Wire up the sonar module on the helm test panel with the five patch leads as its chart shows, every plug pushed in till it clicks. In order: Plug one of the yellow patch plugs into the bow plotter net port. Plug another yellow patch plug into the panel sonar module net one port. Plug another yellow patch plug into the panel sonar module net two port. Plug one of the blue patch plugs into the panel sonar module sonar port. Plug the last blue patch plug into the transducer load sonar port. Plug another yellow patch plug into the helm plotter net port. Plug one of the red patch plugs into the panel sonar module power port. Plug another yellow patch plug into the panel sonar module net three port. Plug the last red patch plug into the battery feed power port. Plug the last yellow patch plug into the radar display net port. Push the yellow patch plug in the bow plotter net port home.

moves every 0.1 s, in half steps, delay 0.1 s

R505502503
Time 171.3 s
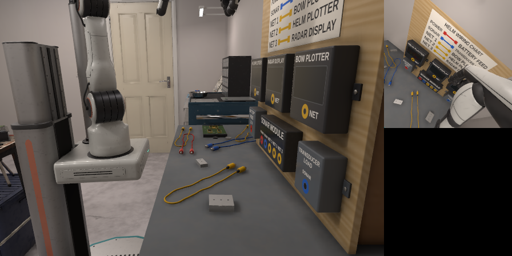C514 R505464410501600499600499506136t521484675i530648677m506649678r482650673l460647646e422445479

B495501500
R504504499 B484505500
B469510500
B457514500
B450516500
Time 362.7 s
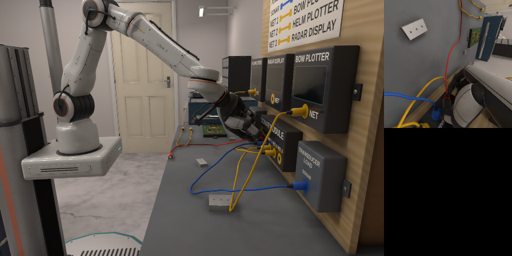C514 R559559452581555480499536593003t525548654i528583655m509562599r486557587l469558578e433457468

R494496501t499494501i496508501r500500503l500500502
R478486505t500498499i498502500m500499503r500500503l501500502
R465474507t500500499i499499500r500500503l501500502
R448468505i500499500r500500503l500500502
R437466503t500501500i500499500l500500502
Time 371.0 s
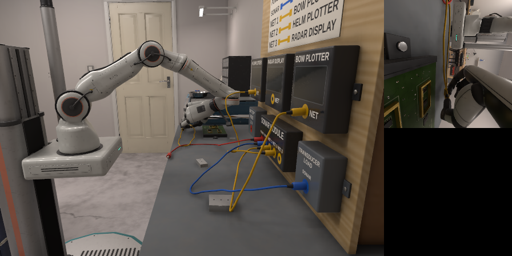C514 R497573573474559577406500467000t524550654i528581656m509561600r486557590l470556580e463488509

R506404460504528507500t502509497i499492497r500500496l500501497
R506408450504530507500t502511495i501490495m500500496r500501496l500501497
R506414441506528507500t503514493i502488494m500500496r500501496l500501497
R506418433506528507500t503516492i503486493m500500496r499501496l500501497
R509426425504528509500t503517491i503485492m500501496r499501497l500501497
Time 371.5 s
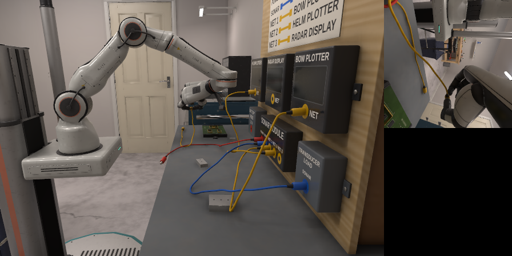C514 R499548561493556583400497494000t524550655i526581656m509561593r486558583l470558575e451469496

R508432421504526509500t503519490i503483491r499501497
R508442414506526507500m500502498r500502498l500501499
R509452408506528507500m500502499
R514464401504528507500r500502499
R517476398504528507500
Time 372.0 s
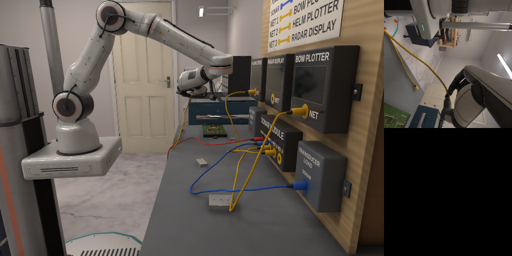C514 R501530538513553584403490521001t524550655i526581656m509564589r486560580l469560572e438458484

R521484395503528505500
R525486395503528505500
R529488398503528505500
R531494397503528505500
R534500399503528505500
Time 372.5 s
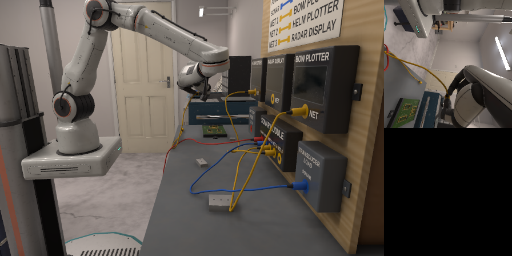C514 R508525510532551580413484546002t524550655i526581656m509564589r486560579l469560572e433456473

R535502396503530505500
R536506400503530505500
R539508402501530506500
R542512401501530506500
R544512401501530506500
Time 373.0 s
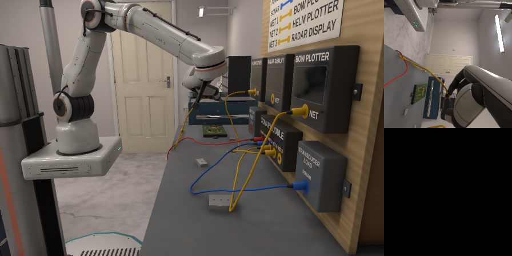C514 R519526482550551570429477567002t524550655i526581656m509564589r486560579l469560572e434459462

R544514399501532506500
R542516399501532504500
R538520400503532503500
R536522398503532505500
R534526401501530506500
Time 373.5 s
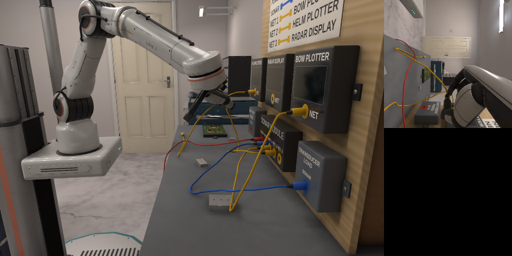C514 R530530455564552556451471582002t524550655i526581656m509564589r486560579l469560572e436465451

R534530401501532504500
R532532399501532504500
R530534400501532506500
R530536402501532506500
R528538402499532504500
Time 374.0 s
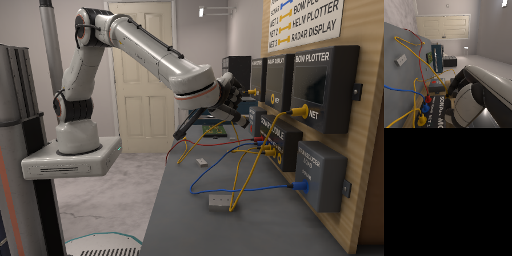C514 R539537427574555539477466591002t524550655i526581656m509564589r486560579l469560572e438473439

R526540402499532504500
R523542405501532506500
R518536423501526504500
R515528444498520502500
R510516471
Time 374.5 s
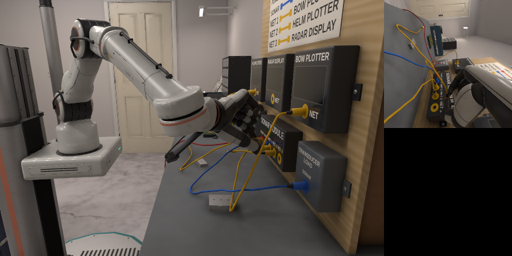C514 R545547403579557522501463593002t524550655i526581656m509564589r486560579l469560572e438482430

hold
R504502499498502500500t504518491i503485492r499501499
Rt503514493i502489495m500500499l500500499
Rt502509495i501493497m500501498r499502498
Rm500500499r500501499
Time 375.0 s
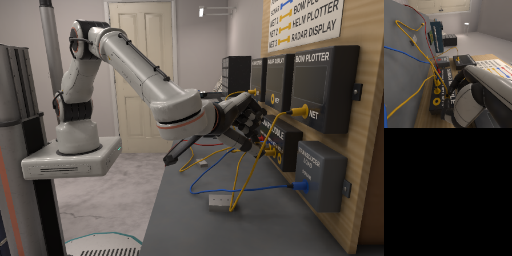C514 R546548401580558518504464593002t524550655i526581656m509564589r485561579l468560572e438483429

hold
Rt502509496
hold
hold
hold
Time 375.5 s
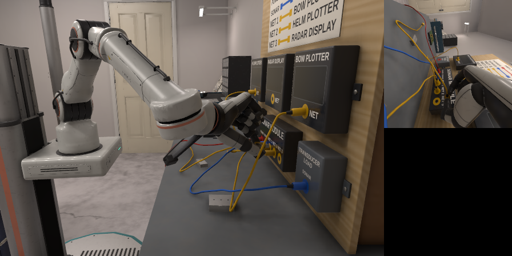C514 R546548401580558518504464593002t524550654i526581656m509564588r486562578l468560571e438483429

hold
hold
hold
hold
hold
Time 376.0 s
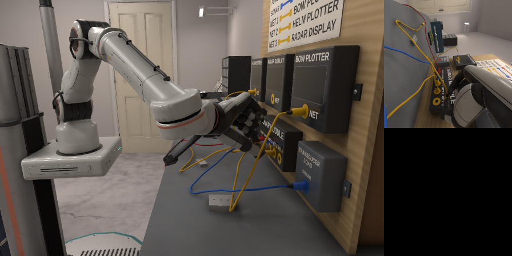C514 R546548401580558518504464593002t524550654i526581656m509564588r486562578l468560571e438483429

hold
hold
hold
hold
hold
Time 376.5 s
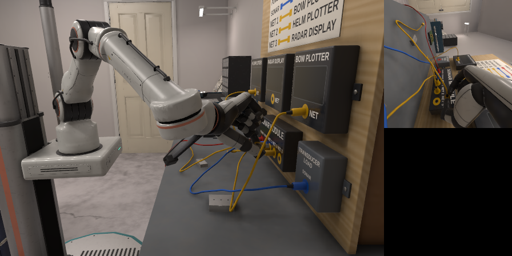C514 R546548401580558518504464593002t524550654i526581656m509564588r486562578l468560571e438483429

hold
hold
hold
hold
hold
